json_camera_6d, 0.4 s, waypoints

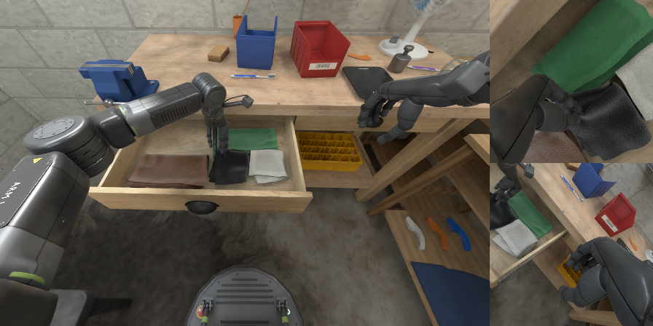R 273 -70 380, 0 59 81, -31 -77 56, 35, tips 15 22 124, 21 72 125, 4 72 125, -12 72 121, -28 75 109. L -77 -51 640, -1 91 41, -3 41 -91, 0, tips 14 -39 125, 24 -50 126, 5 -51 126, -13 -47 122, -28 -49 109. Base. Head 0 46. Camera 1270, 0 -59 -81
{"right": {"position": [0.273, -0.070, 0.380], "rotation": [-0.951, 0.249, -0.186, -0.310, -0.769, 0.559], "gripper": 0.035, "thumb": [0.015, 0.022, 0.124], "index": [0.021, 0.072, 0.125], "middle": [0.004, 0.072, 0.125], "ring": [-0.012, 0.072, 0.121], "little": [-0.028, 0.075, 0.109]}, "left": {"position": [-0.077, -0.051, 0.640], "rotation": [0.999, 0.025, -0.023, -0.031, 0.409, -0.912], "gripper": 0.000, "thumb": [0.014, -0.039, 0.125], "index": [0.024, -0.050, 0.126], "middle": [0.005, -0.051, 0.126], "ring": [-0.013, -0.047, 0.122], "little": [-0.028, -0.049, 0.109]}, "base": [0.000, 0.000, 0.000], "head": [0.001, 0.799]}

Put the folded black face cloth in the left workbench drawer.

{"right": {"position": [0.272, -0.070, 0.381], "rotation": [-0.951, 0.240, -0.194, -0.308, -0.770, 0.559], "gripper": 0.035, "thumb": [0.015, 0.022, 0.124], "index": [0.021, 0.072, 0.125], "middle": [0.004, 0.072, 0.125], "ring": [-0.012, 0.072, 0.121], "little": [-0.028, 0.075, 0.109]}, "left": {"position": [-0.077, -0.052, 0.641], "rotation": [0.999, 0.043, -0.033, -0.047, 0.411, -0.910], "gripper": 0.000, "thumb": [0.018, -0.072, 0.110], "index": [0.019, -0.034, 0.118], "middle": [0.005, -0.042, 0.121], "ring": [-0.013, -0.048, 0.122], "little": [-0.028, -0.049, 0.109]}, "base": [0.000, 0.000, 0.000], "head": [-0.002, 0.798]}
